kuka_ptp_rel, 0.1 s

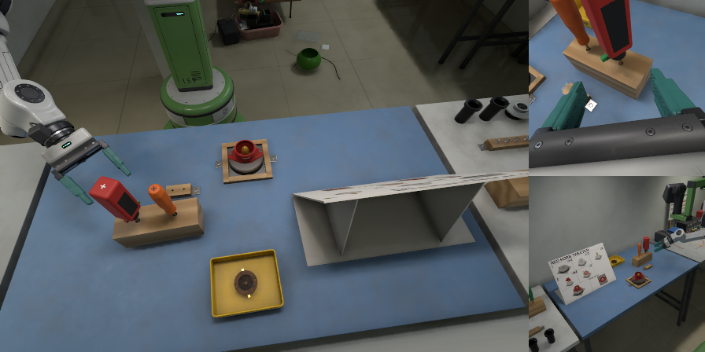R joints 90 69 -119 102 -70 21 -57, 789 -85 133, 61 55 -57, 66 -75 -1, 86. Torso joints 503. Base. Camera 1116 232 638, -52 6 -85, 12 99 -1

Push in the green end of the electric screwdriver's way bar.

PTP_REL {A1 -0.08, A2 -0.05, A3 -0.09, A4 -0.15, A5 0.37, A6 -0.14, A7 -0.17}
